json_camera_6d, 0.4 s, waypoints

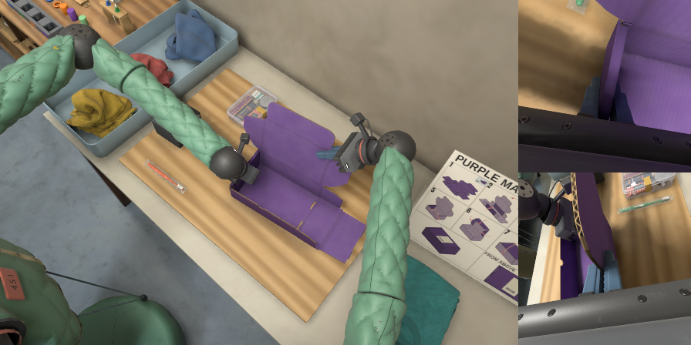R 169 -51 1043, -69 1 72, 55 -63 54, 2. L -31 -1 1218, 26 12 96, 83 49 -28, 14. Base. Camera 1108, -1 -48 -88
{"right": {"position": [0.169, -0.051, 1.043], "rotation": [-0.462, -0.773, -0.436, 0.555, -0.635, 0.538], "gripper": 0.002}, "left": {"position": [-0.031, -0.001, 1.218], "rotation": [0.501, -0.865, -0.029, 0.827, 0.488, -0.280], "gripper": 0.014}, "base": [0.000, 0.000, 0.000]}

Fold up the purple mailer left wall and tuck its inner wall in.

{"right": {"position": [0.168, -0.050, 1.044], "rotation": [-0.454, -0.779, -0.433, 0.550, -0.627, 0.551], "gripper": 0.000}, "left": {"position": [-0.031, 0.007, 1.238], "rotation": [0.488, -0.872, -0.045, 0.834, 0.481, -0.271], "gripper": 0.014}, "base": [0.000, 0.000, 0.000]}
